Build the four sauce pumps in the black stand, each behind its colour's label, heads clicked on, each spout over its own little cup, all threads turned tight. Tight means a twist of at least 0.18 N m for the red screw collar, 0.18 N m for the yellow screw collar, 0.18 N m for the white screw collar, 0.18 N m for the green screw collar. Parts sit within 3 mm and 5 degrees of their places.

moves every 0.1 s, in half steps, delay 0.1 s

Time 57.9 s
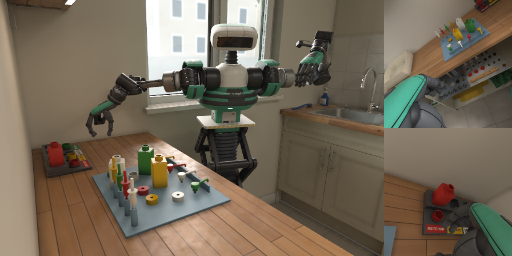C514 R408568497499600500401499489042t515518624i524576626m506576626r490540566l478539560e419531584 L619522537500600500575500566096t515512623i521394624m504394625r487393622l472396602e671517613

R589490449498462499500
R594492452498462499500
R599496456500462500500
R603504464500464500500
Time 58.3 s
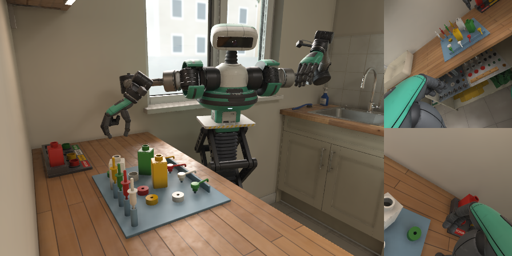C514 R428566486500600500408500462042t515518624i524576626m506576626r490540566l478539560e418528576 L619522537500600500575500566096t515512623i521394624m504394625r487393622l472396602e671517613

R602510476500468497500
R586514494500478497500
R567518507500488500500
R537512510
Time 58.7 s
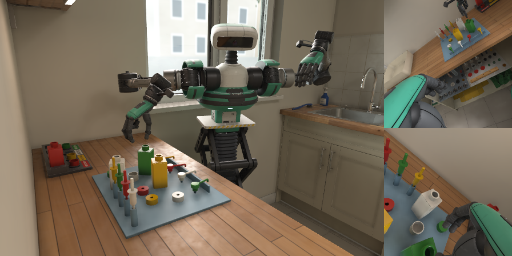C514 R448568482500600500417500444042t515518624i524576626m506576626r490540566l478539560e419525567 L619522536500600500575500566096t515512623i521394624m504394625r487393622l472396602e671517613

R512504504
hold
hold
R502516501500500497500t500501500i500499500m500499500e502508504
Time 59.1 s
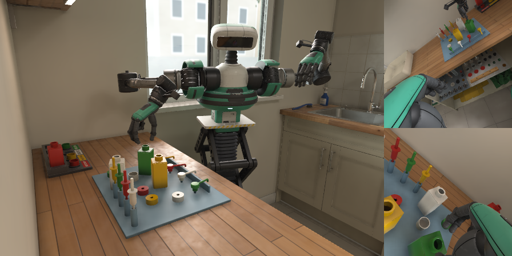C514 R452570483499600500418500443042t515518624i524576626m506576626r490540566l478539560e419525565 L619522537500600500575500566096t515512623i521394624m504394625r487393622l472396602e671517613

R503530502e500510507
R502532501
R499526502
R499516502
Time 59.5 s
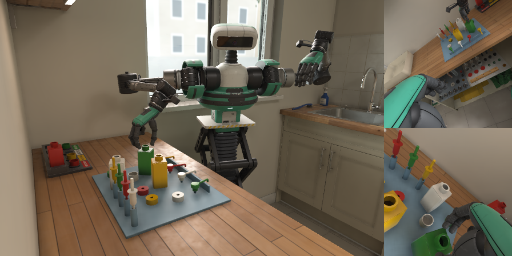C514 R452575484501600500418501443041t515519624i524575626m506575626r490540566l478539560e419526565 L619522537500600500575500566096t515512623i521394624m504394625r487393622l472396602e671517613

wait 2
R500500500
Rt500503500i500496500m500497500
R500500500500498500500t500508500i500491500m500491500
Rt500512500i500487500m500487500
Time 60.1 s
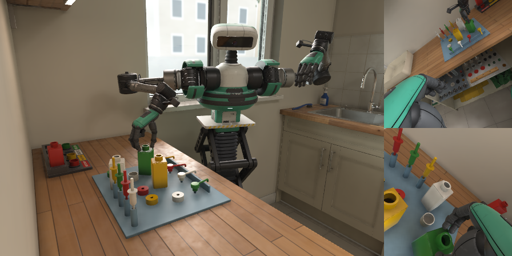C514 R452577484501600500418500443037t515521624i524573626m506573626r490540566l478539560e419526566 L619522537500600500575500566096t515512623i521394624m504394625r487393622l472396602e671517613

R500500500500500500500t500511500i500489500m500488500
R500500500500502500500t500504500m500494500
Rt501505498i499497498m500498498l501500499
R497496500500498500500t502517494i498492497m499494496r500500497l501501498
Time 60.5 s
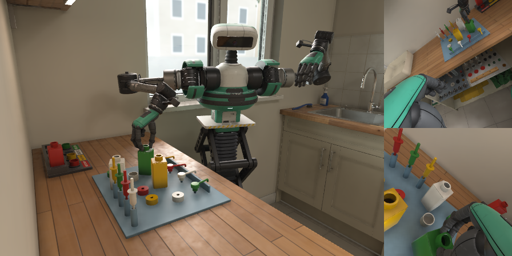C514 R452577484501600500418500443021t515527625i524563626m507563626r490540566l478539560e419526566 L619522537500600500575500566096t515512623i521394624m504394625r487393622l472396602e671517613

R477478501500500500500t503527490i498488495m499489494l501500497
R453458503500504500500t503528489i498486495m499488494r500500497l501500497
R428454514500512503500i498485495m500487495r500500497l501500497
R408460527501516506500r500500497
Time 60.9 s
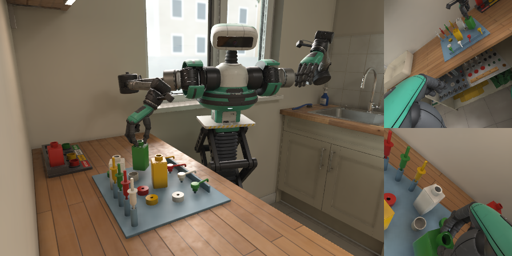C514 R445571484500600500417500444018t515530624i524563625m506562625r490540563l479539557e419526569 L619522536499600500575500566096t515512623i521394624m504394625r487393622l472396602e671517613

R401468537501518506500t502526490i497485495r500500497l500500498e503518557
R401474541501520506500r500500497l500500498e505520554
R401478544501522506500e507516552
R401482547500524507500m499486494r500501497l500501498e508512550
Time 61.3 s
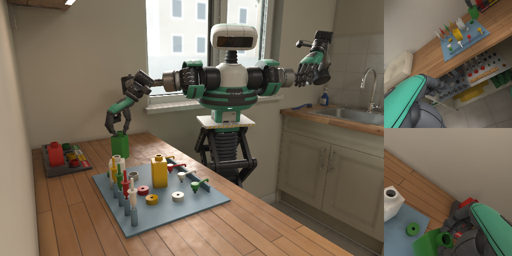C514 R423564492497600501410497457018t515530624i524563626m507563625r490540559l479539554e419530581 L619522537499600500575500566096t515512623i521394624m504394625r487393622l472396602e671517613

R403484548500524507500
R405486549500524507500
R405486549500524507500r500501499l500501499
R403488551500524510500e509506531
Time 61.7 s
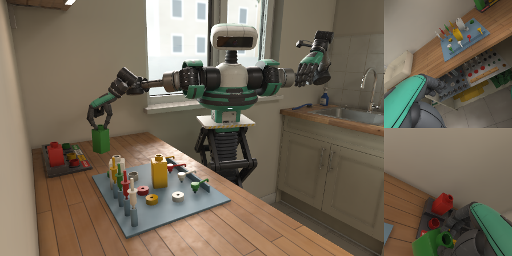C514 R402561502493600501404493474018t515530624i524563626m506562625r490541557l479540552e421532591 L619522537499600500575500566096t515512623i521394624m504394625r487393622l472396602e671517613

R405490552500524510500
R405492552499524509500r499501499l500501499
R404494554497524508500
R404494554497524508500
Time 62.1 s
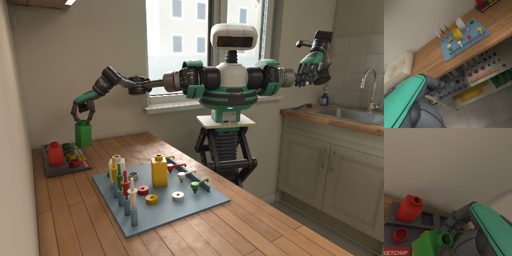C514 R381559513487599502401487491018t515530624i524563626m506562625r490542556l478542551e422532597 L619522537500600500575500566096t515512623i521394624m504394625r487393622l472396602e671517613

R404496554499524509500e505504511
R407498553499522509500
R407502553497522508500
R407504553497520508500
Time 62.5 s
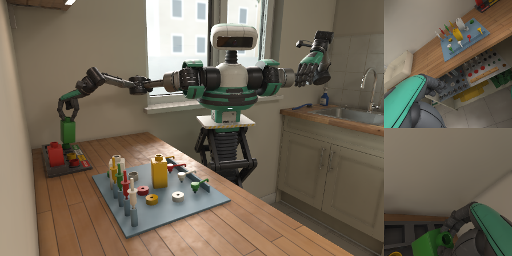C514 R360559525483598503402483509018t515530624i524563626m506562625r490542556l478542551e423532600 L619522537500600500575500566096t515512623i521394624m504394625r487393622l472396602e671517613

R407508553497520508500
R412514552498518506500
R431524541499512504500
R450528528499504504500
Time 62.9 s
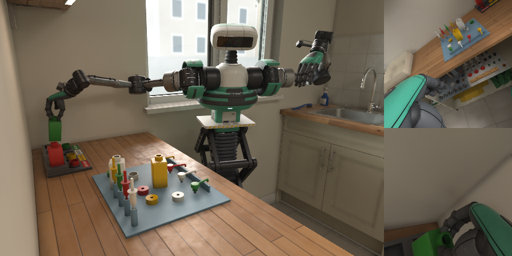C514 R340561536480598504405480523018t515530624i524563626m506562625r490542556l478542551e423531599 L619522537499600500575501566096t515512623i521394624m504394625r487393622l472396602e671517613

R473518513
R492506504
hold
hold
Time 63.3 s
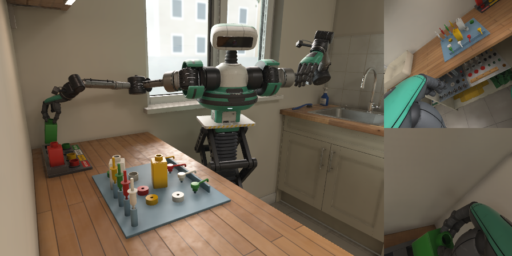C514 R335565539479598504405478524018t515530624i524563626m506562625r490542556l478542551e423532598 L619522537500600500575500566096t515512623i521394624m504394625r487393622l472396602e671517613

hold
hold
R500500497
hold
hold
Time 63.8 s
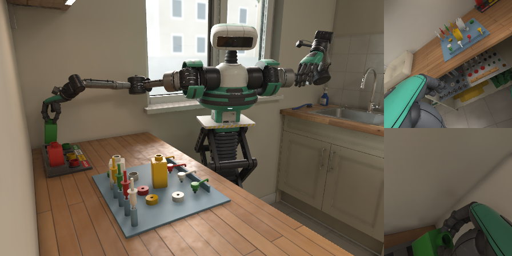C514 R335565539478598504405478524018t515530624i524563626m506562625r490542556l478542551e423532598 L619522537500600500575500566096t515512623i521394624m504394625r487393622l472396602e671517613

hold
R502508501499498504500
R502516504500496507500
R502518504
R502514501
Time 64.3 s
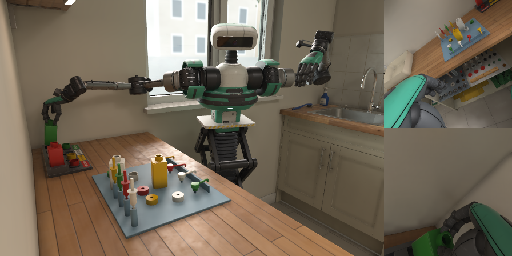C514 R335567539476597504406476522018t515530624i524563626m506562625r490542556l478542551e423532600 L619522536500600500575500566096t515512623i521394624m504394625r487393622l472396602e671517613

R501512498
R504510495
R509504491e501508498
R514500491
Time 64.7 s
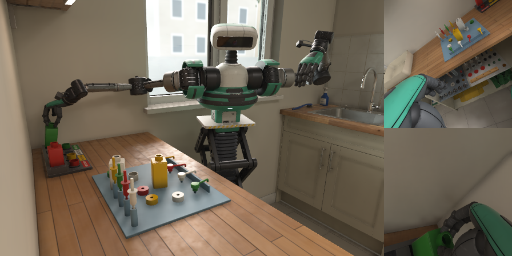C514 R335570539475597504406475522018t515530624i524563626m506562625r490542556l478542551e423533600 L619522537500600500575500566096t515512623i521394624m504394625r487393622l472396602e671517613

R516500502
R515500511
R506500505500500497500
R498502496499500492500
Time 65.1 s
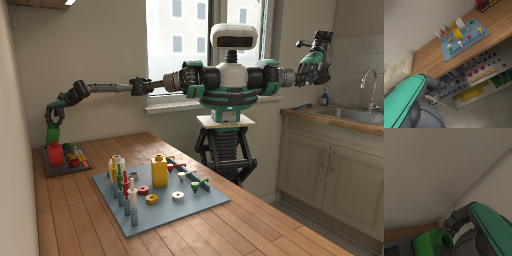C514 R338570539475597504406475522018t515530624i524563626m506562625r490542556l478542551e424534602 L619522537500600500575500566096t515512623i521394624m504394625r487393622l472396602e671517613

R488504496497500488500
R484506501497500483500
R480508503497500480500
R478508506495500479500
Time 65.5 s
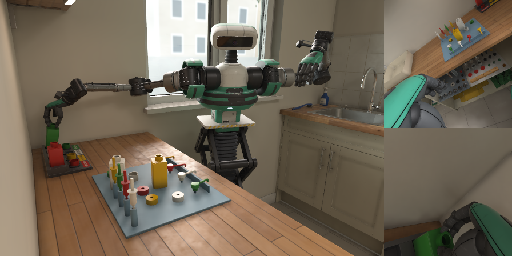C514 R336570539482598502404482522018t515530624i524563626m506562625r490542556l478542551e423534599 L619522537500600500575500566096t515512623i521394624m504394625r487393622l472396602e671517613

R476508505494500481500
R478508503496500482500
R486506502497500488500
hold
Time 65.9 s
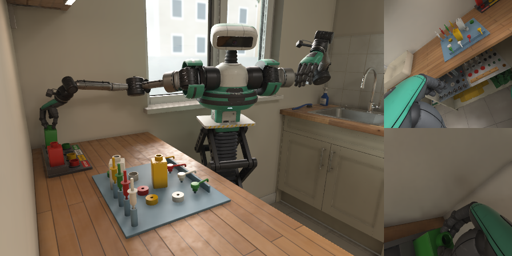C514 R332572540495600500403495523018t515530624i524563625m506562625r490542556l478542551e421533593 L619522537500600500575500566096t515512623i521394624m504394625r487393622l472396602e671517613

hold
R502498501
hold
R497504500i497484494r500501500
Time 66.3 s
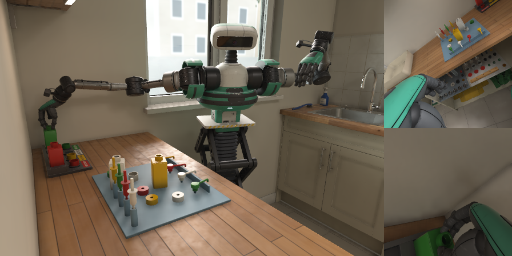C514 R331573540497600499403498523018t515530624i524563625m506562625r490542556l478542551e421533592 L619522537500600500575500566096t515512623i521394624m504394625r487393622l472396602e671517613

R494510501
R496514499
R500514500
R500508500
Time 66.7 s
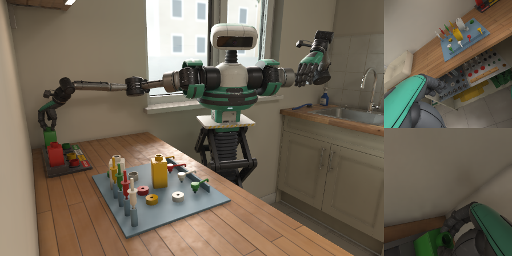C514 R330575540497600499403498523018t515530624i524563625m506562625r490543556l478542551e421533591 L619522537500600500575500566096t515512623i521394624m504394625r487393622l472396602e671517613

hold
R500500500
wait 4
R500500503
hold
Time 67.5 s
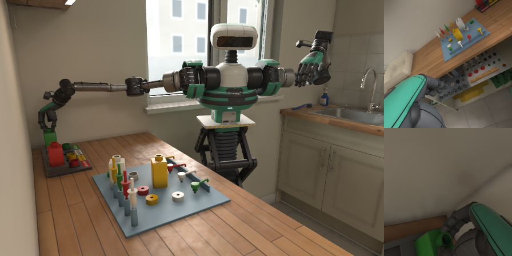C514 R330576540497600498403498523018t515530624i524563625m506562625r490543556l478542551e421533591 L619522537500600500575500566096t515512623i521394624m504394625r487393622l472396602e671517613

hold
hold
R500502500502498501500t501513496i499492497m500493497
Rt499500500i500499500m500499500
R500500500500502500500t500499500i500501500m500501500
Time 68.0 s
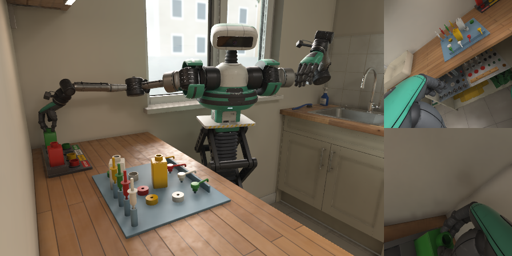C514 R330576540497600499403497522018t515529624i524563625m506562625r490543556l478542551e421533592 L619522537500600500575500566096t515512623i521394624m504394625r487393622l472396602e671517613

Rt500499500i500502500m500502500
R498502499500500500500t500499500i500502500m500502500
R501496498500498500500t500498500i500503500m500503500
R510472493t500491500i499509500m500509500r500499504l500499503
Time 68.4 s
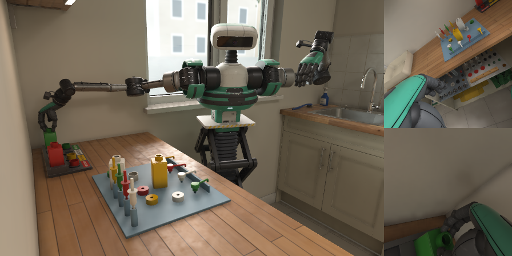C514 R330576540497600499403497523023t515528624i524565626m506565626r490543556l478542551e421533591 L619522537500600500575500566096t515512623i521394624m504394625r487393622l472396602e671517613

R523448482500498500500t500491500m500509500
R546446461500488500500t500494500r500498507l501498506
R568458441501476498500i500502500r500500504l501499503
R581472430501468498500r500501503l500500503e507508518
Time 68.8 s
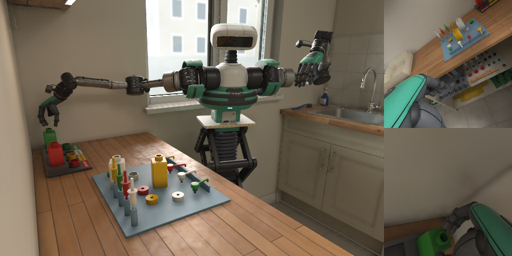C514 R336567536497600499402497519040t515519624i523574626m506574626r490541560l478540554e421532593 L619522537500600500575500566096t515512623i521394624m504394625r487393622l472396602e671517613

R584480430501464498500r500500502l500500502e505512511
R582486429501462498500
R581488430501462498500
R580490432501462498500r500499501l501500501
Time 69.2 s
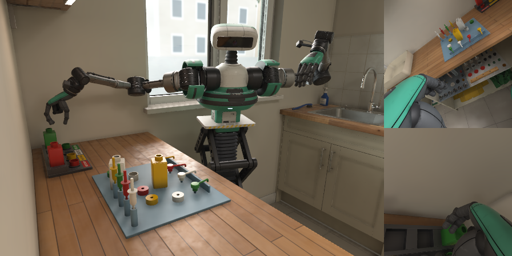C514 R353562521497600499400497493041t515519624i523574626m506574626r490541564l478540558e422533596 L619522537500600500575500566096t515512623i521394624m504394625r487393622l472396602e671517613

R580494432501462498500
R578496433501462498500r500499501
R576496437500462497500r500500501l500499501e496502485
R574496435500460497500e496504482
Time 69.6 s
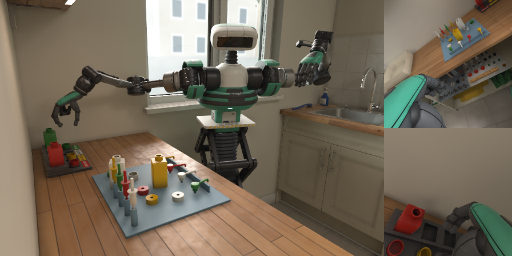C514 R371561507497600500406497466041t515519624i523574626m506574626r490540565l479540559e422532595 L619522537500600500575500566096t515512623i521394624m504394625r487393622l472396602e671517613

R574496435500460497500e495504479
R573500437501462498500
R574500435500464500500
R576502437500462500500
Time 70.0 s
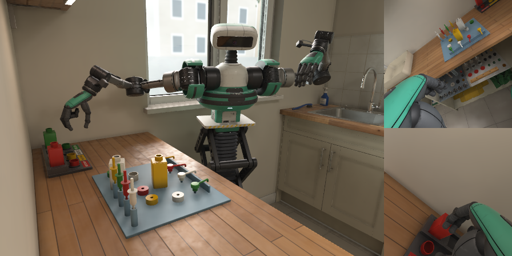C514 R387560493499600500420499440041t515519624i523574626m506574626r490540566l478539560e421533590 L619522537500600500575500566096t515512623i521394624m504394625r487393622l472396602e671517613

R577502435500462497500
R578504433500462497500e493494458
R580506432500462500500e494494454
R584508430500464500500e495488449
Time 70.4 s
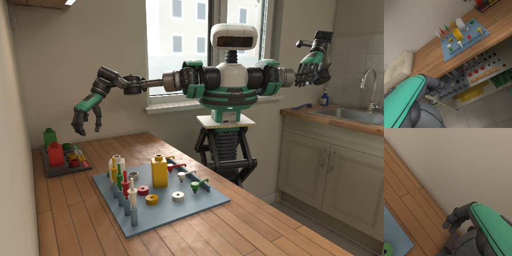C514 R404561479499600500440500420041t515519624i523574626m506574626r490540566l478539560e419530583 L619522537500600500575500566096t515512623i521394624m504394625r487393622l472396602e671517613

R584510430500464497500e497486446
R584516430500466497500
R578520433498470499500
R563528447498480499500
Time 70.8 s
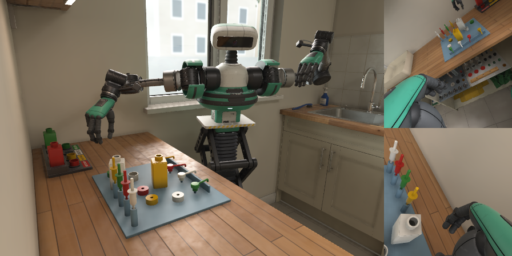C514 R422564464500600500464500407041t515519624i523574626m506574626r490540566l478539560e418527570 L619522536500600500575500566096t515512623i521394624m504394625r487393622l472396602e671517613

R543530462498490499500
R523520479
hold
R499500502500500500500
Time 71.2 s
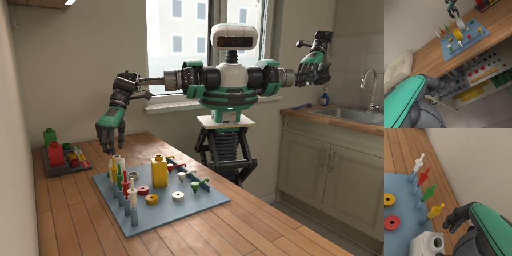C514 R433569455500600500474500404041t515519624i523574626m506574626r490540566l478539560e419524562 L619522536500600500575500566096t515512623i521394624m504394625r487393622l472396602e671517613

hold
hold
R500516500
R500530500498500499500
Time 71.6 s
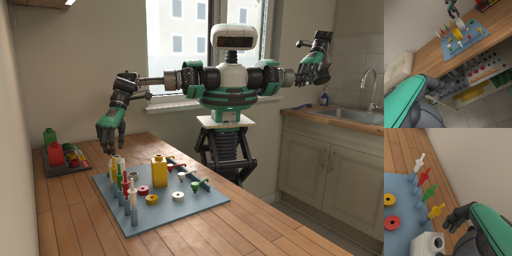C514 R433569455500600500474500403041t515519624i523574626m506574626r490540566l478539560e419524562 L619522537500600500575500566096t515512623i521394624m504394625r487393622l472396602e671517613

R500534500
R499528502
R499516502
hold
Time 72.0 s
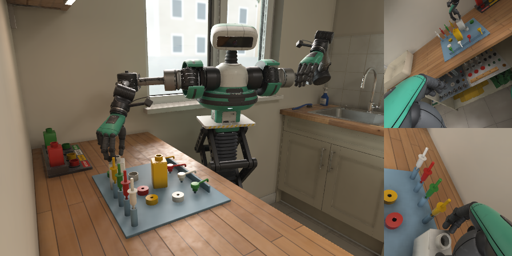C514 R433576455500600500474500403041t515519624i523574626m506574626r490540566l478539560e419525562 L619522537500600500575500566096t515512623i521394624m504394625r487393622l472396602e671517613

hold
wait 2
R500498500500498500500t500502501i500496500m500496500
Rt500508501i500491500m500491500
Rt500512500i500487500m500487500
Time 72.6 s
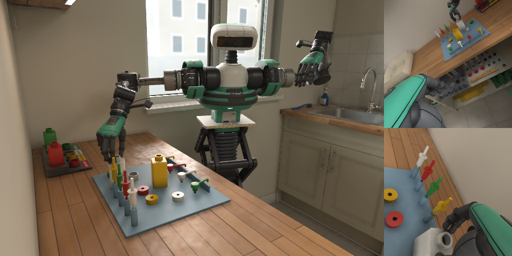C514 R433576455500600500474500403040t515519624i523574626m506574626r490540566l478539560e419525563 L619522537500600500575500566096t515512623i521394624m504394625r487393622l472396602e671517613

R500500500500502500500t500513500i500491500m500492500
Rt500506499i500493499m500494499
R499494502500498500500t501506498i500496499m500496498
R492468507500500500500t502516494i499491497m500491496r500500497l501501498
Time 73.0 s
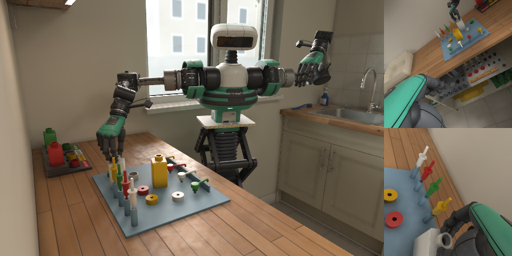C514 R433576455500600500474500403021t515528625i524564626m506564626r490540566l478539560e419525562 L619522537500600500575500566096t515512623i521394624m504394625r487393622l472396602e671517613

R483440517500508503500t503527490i498488495m500488494
R466432537500518503500t503528489i497487495m499487494r500500497l501500497
R447438555501524506500t503528490i497485495m499486494r500500497l501500498e498516540
R433450568501530506500l500500498e498522550
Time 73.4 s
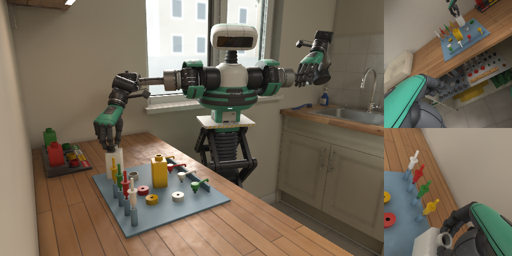C514 R429566459499600500468499405018t515529624i524563625m506563625r490540563l479540557e419525566 L619522536500600500575500566096t515512623i521394624m504394625r487393622l472396602e671517613

R427462573501534506500t502527490r500500497l500500498e500520554
R423474575501536506500l500500498e503518554
R424480573501536508500r500501497l500501498
R422486572501536508500
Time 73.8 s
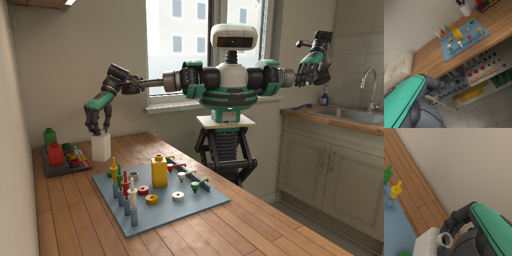C514 R413558474495600500446497416018t516529624i524562626m506562625r490540560l479540554e419530578 L619522537500600500575500566096t515512623i521394624m504394625r487393622l472396602e671517613

R422490572500536507500r500501497l500501498
R422494572500538507500e509512546
R421496571499538509500e509510539
R422500569499536509500r500501499l500501499e510510540
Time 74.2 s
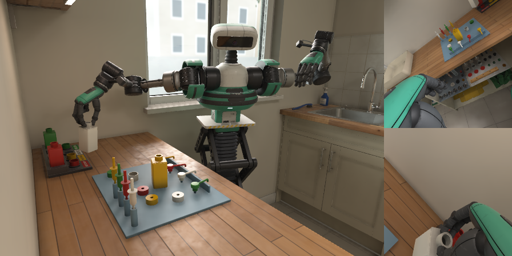C514 R396555490490599501426493433018t516529624i524562626m506562625r490541557l478541552e420532589 L619522537500600500575500566096t515512623i521394624m504394625r487393622l472396602e671517613

R420502568499536509500e510506534
R418504569497536508500e510508530
R418508569497536508500
R414512566496534509500
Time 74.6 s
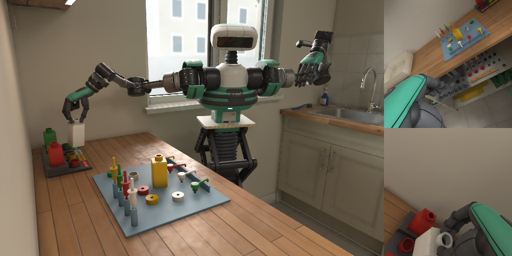C514 R378556505485599503411487456018t516529624i524562626m506562625r490542556l478542551e422534596 L619522537500600500575500566096t515512623i521394624m504394625r487393622l472396602e671517613

R412518562496534509500
R413520555497532508500
R414526546497528508500
R426532527496518505500e497506488
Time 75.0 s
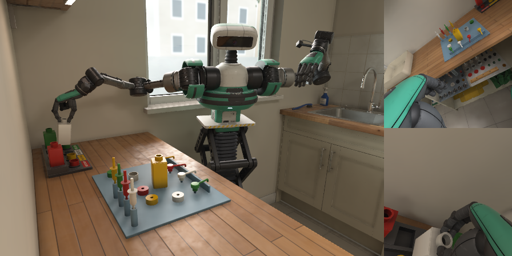C514 R359559518480598504404481480018t516529624i524562626m506562625r490542556l478542551e424534600 L619522537499600500575500566096t515512623i521394624m504394625r487393622l472396602e671517613

R441530509498508503500e494506481
R467518501e497504488
R491506499500500503500
R501498498t501527489r499501499
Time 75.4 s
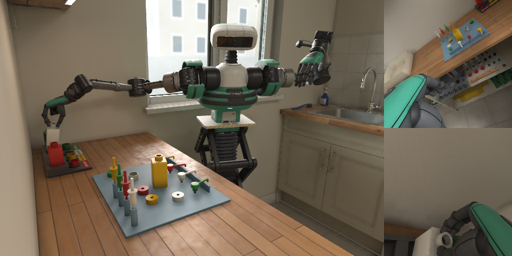C514 R346565522479598504403479489018t516529624i524562626m506562625r490542556l478542551e423535597 L619522536500600500575500566096t515512623i521394624m504394625r487393622l472396602e671517613

hold
hold
hold
R500500497
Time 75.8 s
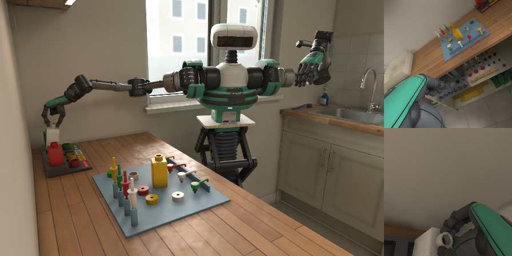C514 R346565522478597504403478489018t515530624i524562626m506563625r490543556l478542551e423535597 L619522537500600500575500566096t515512623i521394624m504394625r487393622l472396602e671517613

hold
R501500498
hold
hold
hold
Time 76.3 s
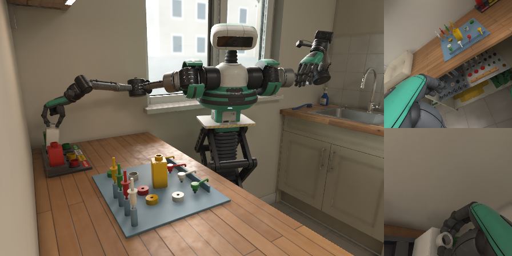C514 R346565522478597504403478489018t515530624i524562626m506563625r490543556l478542551e423535597 L619522537500600500575500566096t515512623i521394624m504394625r487393622l472396602e671517613

R499506502500490503500
R498512503499480504500
R499514504
R502514501499494502500
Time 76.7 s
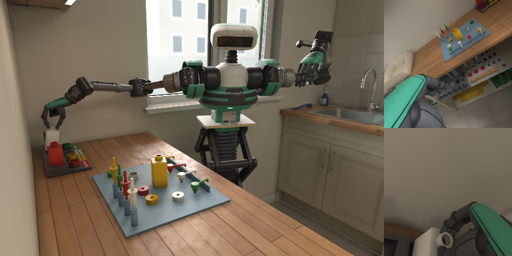C514 R345567522476597502405476481018t515530624i524562626m506563625r490543556l478542551e424535599 L619522536500600500575500566096t515512623i521394624m504394625r487393622l472396602e671517613

R501512498
R502508497500500500500
R509504491
R514500491
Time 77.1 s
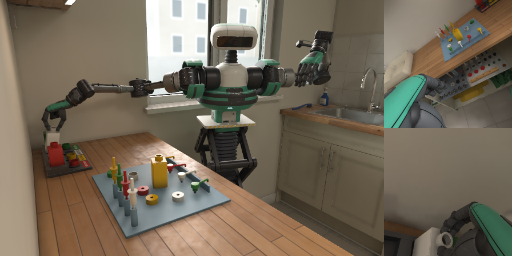C514 R346569521475597502405476480018t515530624i524562626m506563625r490543556l478542551e424536600 L619522536500600500575500566096t515512623i521394624m504394625r487393622l472396602e671517613

R516498499
R513500509
R505502506500500497500
R496502499499500492500
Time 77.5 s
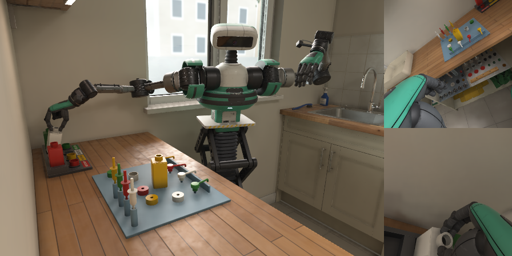C514 R349570522475597502405476480018t515530624i524562626m506563625r490543556l478542551e425536601 L619522537500600500575500566096t515512623i521394624m504394625r487393622l472396602e671517613

R490504497498500489500
R484506501498500486500
R481506506496500482500
R478506506495500479500
